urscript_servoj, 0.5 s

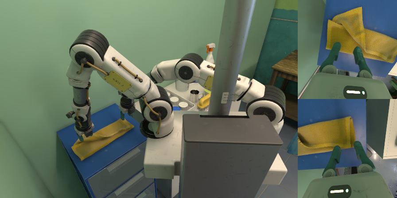R joints -66 65 4 61 -13 39 26, 289 364 93, 18 22 -96, 77 -63 -1, 32. L joints 105 32 22 130 7 5 -47, 134 528 97, 21 24 -95, 74 -67 0, 32. Torso joints 778. Camera -457 126 748, 80 12 -59, 10 -99 -6
servoj([-1.1588, 1.1273, 0.0715, 1.0643, -0.2257, 0.6815, 0.4543]) # right
rq_move(141) # right
servoj([1.8394, 0.5628, 0.3808, 2.2766, 0.1256, 0.0798, -0.8232]) # left
rq_move(141) # left
set_torso([0.778])

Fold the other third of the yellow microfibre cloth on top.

servoj([-1.1546, 1.1227, 0.0735, 1.0647, -0.2242, 0.6882, 0.4496]) # right
rq_move(85) # right
servoj([1.7879, 0.5490, 0.3404, 2.2653, 0.1282, 0.1029, -0.8039]) # left
rq_move(165) # left
